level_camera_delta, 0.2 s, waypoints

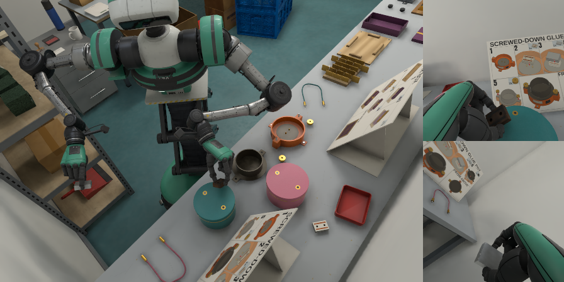R -558 786 492, -9 80 -59, 37 -53 -77, 19, tips 14 23 124, 15 70 125, 6 45 63, -10 43 56, -22 42 51. L -76 792 469, -4 78 -62, -84 31 44, 14, tips 15 -26 124, 15 -66 125, 7 -45 63, -10 -43 56, -22 -42 51. Base. Camera 1778, -10 77 62, 99 13 0

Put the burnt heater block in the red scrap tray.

R500500500500500500485t502520495i503480495m500500501r500500500l500500500 L528497497496497499486t500483496i502516495m500500500r500501500l501501501 B500500500
